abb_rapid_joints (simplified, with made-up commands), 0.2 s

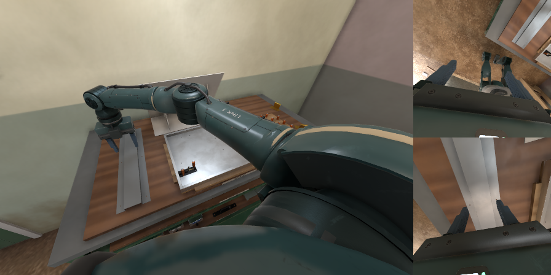R joints 89 2 -96 41 94 -85 54, 604 -46 83, 0 1 -100, -26 -96 -1, 63. L joints 151 55 -113 110 -49 105 -126, 333 249 372, 0 0 -100, 0 -100 0, 110. Torso joints 388. Base. Head -39 42. Camera 94 -53 482, 58 -47 -67, -63 -78 0
T_ROB_R: MoveAbsJ [88.8,2.1,-95.8,41.4,94.0,-85.1,54.4], v10, fine, tool0;
T_ROB_R: g_MoveTo 63.0;
T_ROB_L: MoveAbsJ [150.5,54.6,-112.9,109.9,-49.1,105.2,-126.1], v10, fine, tool0;
T_ROB_L: g_MoveTo 110.0;
Set_torso [387.7];
Set_base [0.0,0.0,0.0];
Set_head [-39.0,41.9];

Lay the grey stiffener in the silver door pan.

T_ROB_R: MoveAbsJ [88.4,2.1,-95.9,41.4,93.8,-84.7,54.3], v20, fine, tool0;
Set_base [0.2,0.0,0.0];
Set_head [-38.9,41.8];
